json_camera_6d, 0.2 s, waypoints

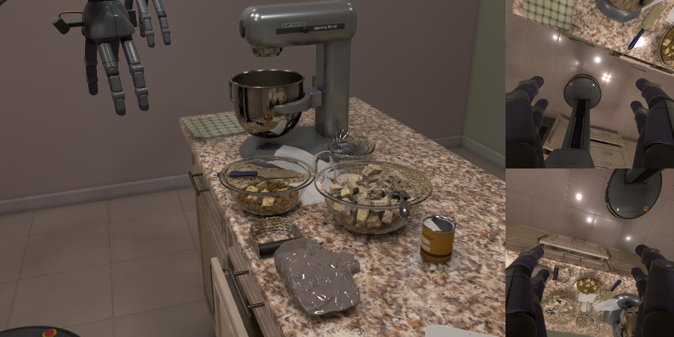R -266 -145 1021, 4 92 40, -52 -32 79, 151, tips 22 -87 176, 22 87 176, -22 87 176, -22 -87 176. L -290 -361 1428, 4 92 40, 52 32 -79, 151, tips 22 88 176, 22 -88 176, -22 -88 176, -22 88 176. Camera 1509, -4 -92 -40
{"right": {"position": [-0.266, -0.145, 1.021], "rotation": [-0.852, 0.237, -0.467, -0.522, -0.319, 0.791], "gripper": 0.151, "thumb": [0.022, -0.087, 0.176], "index": [0.022, 0.087, 0.176], "middle": [-0.022, 0.087, 0.176], "ring": [-0.022, -0.087, 0.176]}, "left": {"position": [-0.290, -0.361, 1.428], "rotation": [0.852, -0.236, 0.467, 0.522, 0.319, -0.791], "gripper": 0.151, "thumb": [0.022, 0.088, 0.176], "index": [0.022, -0.088, 0.176], "middle": [-0.022, -0.088, 0.176], "ring": [-0.022, 0.088, 0.176]}}

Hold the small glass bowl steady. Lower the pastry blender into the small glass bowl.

{"right": {"position": [-0.266, -0.144, 1.021], "rotation": [-0.852, 0.237, -0.467, -0.522, -0.319, 0.791], "gripper": 0.151, "thumb": [0.022, -0.086, 0.176], "index": [0.022, 0.086, 0.176], "middle": [-0.022, 0.086, 0.176], "ring": [-0.022, -0.086, 0.176]}, "left": {"position": [-0.289, -0.361, 1.428], "rotation": [0.852, -0.236, 0.467, 0.522, 0.319, -0.791], "gripper": 0.151, "thumb": [0.022, 0.087, 0.176], "index": [0.022, -0.087, 0.176], "middle": [-0.022, -0.087, 0.176], "ring": [-0.022, 0.087, 0.176]}}
